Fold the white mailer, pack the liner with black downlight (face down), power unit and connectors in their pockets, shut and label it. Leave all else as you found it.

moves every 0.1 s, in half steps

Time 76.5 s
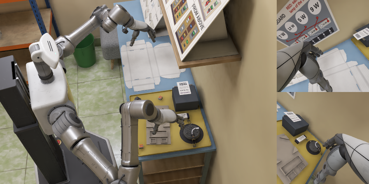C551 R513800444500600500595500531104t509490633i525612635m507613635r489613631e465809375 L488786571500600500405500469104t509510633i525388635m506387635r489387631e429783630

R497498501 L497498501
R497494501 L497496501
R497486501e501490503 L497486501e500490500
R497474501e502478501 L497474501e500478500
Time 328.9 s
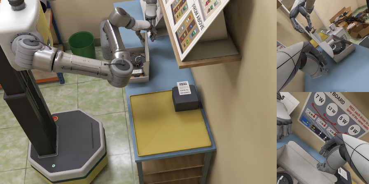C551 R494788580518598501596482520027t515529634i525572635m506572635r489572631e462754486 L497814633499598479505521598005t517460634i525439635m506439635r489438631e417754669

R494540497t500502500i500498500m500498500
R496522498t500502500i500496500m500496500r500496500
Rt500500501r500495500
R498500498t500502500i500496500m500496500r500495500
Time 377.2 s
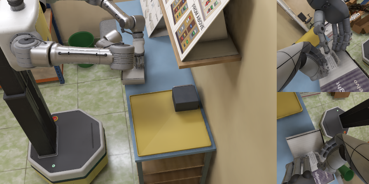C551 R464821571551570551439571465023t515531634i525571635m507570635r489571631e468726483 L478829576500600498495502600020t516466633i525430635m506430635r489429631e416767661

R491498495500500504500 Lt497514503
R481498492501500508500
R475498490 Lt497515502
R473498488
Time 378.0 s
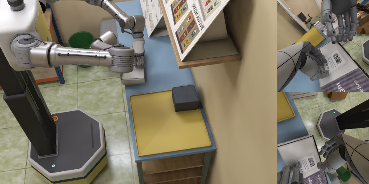C551 R455819567548571551436569465023t515531634i525571635m507570635r489571631e468726480 L478828576500600498495502600023t515469635i525430636m506430635r489429631e416767661

hold
hold
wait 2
R496488478500494498500t500499500i500501500m500501500r500501500 L499498506t498512501
R492478455500490496500t500498500i500502500m500502500r500502500 L496486504
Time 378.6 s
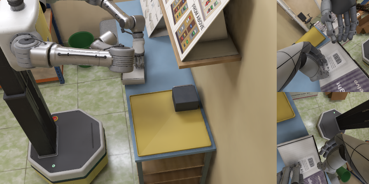C551 R455819567548571551436569465024t515531634i525571635m507571635r489571631e468726478 L478828576500600498495502600024t515470634i525430636m506430635r489429631e416767661

R492468432501486494500t500497500i500502500m500503500r500503500 L484480495498504498500
R493464420501484494500r500502500 L469480487498508498500t501494500
R506468413501482492500t500497500i500503500m500503500r500503500 L458492484500506500500t502489499
R522476414501480492500i500502500m500502500r500502500 L460504484
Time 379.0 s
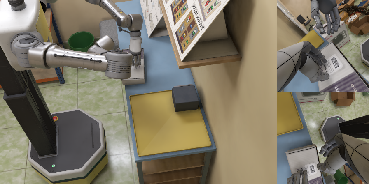C551 R455812550545568558445572458030t515528634i525573635m507574635r489574631e465718462 L473825575501600497499503600029t514475635i525430636m506430635r489429631e415767663

R536484414501480494500t500497500i500503500m500503500r500503500 L477514490t501494499
R543486418499482494500 L492518497
R541488422499482492500t500497500i500503500m500502500r500502500 L498516500
R538488428501484492500 L498514500
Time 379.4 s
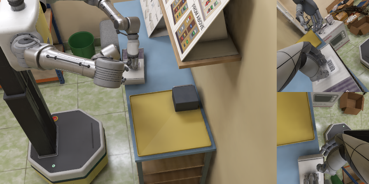C551 R463809535540566563453574452035t514525634i525576635m507577635r488577631e458709444 L471828573500600497499503600023t515470634i525430636m506430635r489429631e413769663

R533488439501486494500t500498500i500502500m500502500r500502500
R526492451500490496500
R516496472
hold
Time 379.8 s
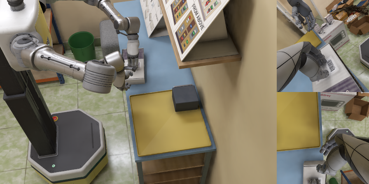C551 R470807523537564568461577449039t514523634i525578635m507579635r488579631e452703435 L471828573500600498499502600023t515469634i525430636m506430635r489429631e414769663

L498498500
L496486500t500500501i500499500r500499500
L486480499m500499500
L474480500
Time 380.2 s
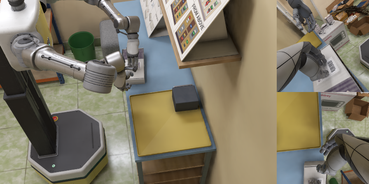C551 R470807523537564567461576449039t514523634i525578635m507579635r488579631e452703435 L470827573500600497499503600023t515469635i525429636m506430635r489429631e413768664

L470492501
L472504501
L482514500
L492516501t500501499
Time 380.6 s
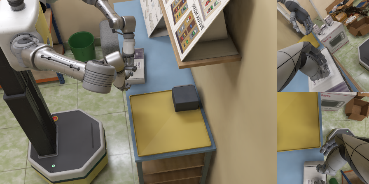C551 R470807523537564567461576449039t514523634i525578635m507579635r488579631e452703435 L465826573500600497499503600024t515469635i525429636m506429635r489428631e411769666

L498516500
L498514500
L498510500
Lt500500501
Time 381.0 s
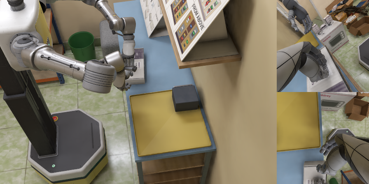C551 R470807523537564567461576449039t514523634i525578635m507579635r488579631e452703435 L465829573501600498499502600024t515470633i525429636m506429635r489428631e410770665

hold
L498508500
L498498500
L498488500t500501501
L498486500
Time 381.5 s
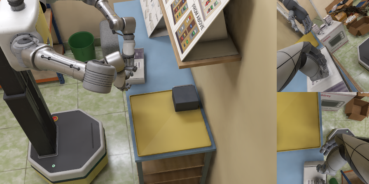C551 R470807523537564567461576449039t514523634i525578635m507579635r488579631e452704435 L465828573500600498499502600024t515470635i525429636m506429635r489428631e411769665

hold
Lt500500499
hold
hold
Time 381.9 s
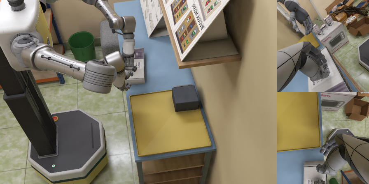C551 R470807523537564567461576449039t514523634i525578635m507579635r488579631e452703435 L465827573500600497499503600025t515470634i525429636m506429635r489428631e411769666

hold
hold
R496500502 L498498502
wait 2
R498498500
hold
L500496500t500497500i500504500m500503500r500504500
